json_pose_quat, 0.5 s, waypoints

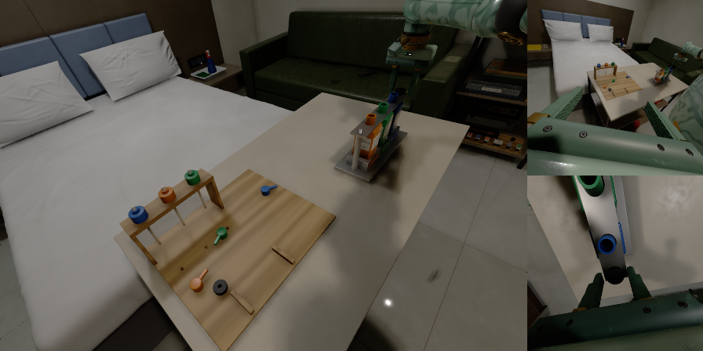R -118 -788 165, 0 0 -100, 66 -75 0, 42. L 395 108 425, 14 -93 -35, -99 -13 -6, 110. Base. Camera 350 -117 509, -1 -74 -67, -99 12 -12
{"right": {"position": [-0.118, -0.788, 0.165], "rotation": [0.002, 0.935, 0.354, -0.002], "gripper": 0.042}, "left": {"position": [0.395, 0.108, 0.425], "rotation": [0.358, 0.607, -0.553, 0.444], "gripper": 0.110}, "base": [0.000, 0.000, 0.000]}

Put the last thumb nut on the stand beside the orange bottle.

{"right": {"position": [-0.118, -0.788, 0.169], "rotation": [0.000, 0.613, 0.790, -0.005]}}
